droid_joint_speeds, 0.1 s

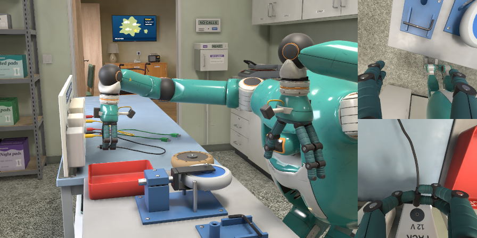R joints 103 64 -53 78 -96 101 132, 620 -269 924, 9 0 -100, 8 100 0, 5, tips 0 -12 128, 12 9 129, -12 10 130. L joints 120 99 -62 129 -61 100 -28, 362 278 1003, 0 0 -100, 0 -100 0, 126, tips 0 75 145, 12 -74 147, -12 -74 147. Torso joints 371. Base. Camera 911 880 1260, -42 -89 -20, -90 43 -1

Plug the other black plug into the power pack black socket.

[0.01, -0.12, -0.04, -0.21, -0.08, -0.06, -0.11, 1.00, 0.000, 0.000, 0.000, 0.000, 0.000, 0.000, 0.000, 0.000, 0.000, -0.01, 0.01, 0.00, -0.01, -0.01, -0.01, -0.02, 0.00, 0.000, 0.000, 0.000, 0.000, 0.000, 0.000, 0.000, 0.000, 0.000, 0.000, 0.000, 0.000, 0.00]
